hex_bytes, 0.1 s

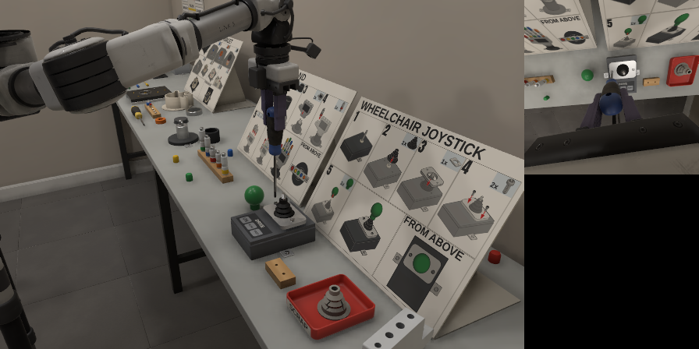R 12 292 856, 0 100 1, 53 1 -85, 31. Base. Camera 541, -2 43 90, 100 4 0

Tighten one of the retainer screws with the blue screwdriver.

803802820800800800CBC800800800
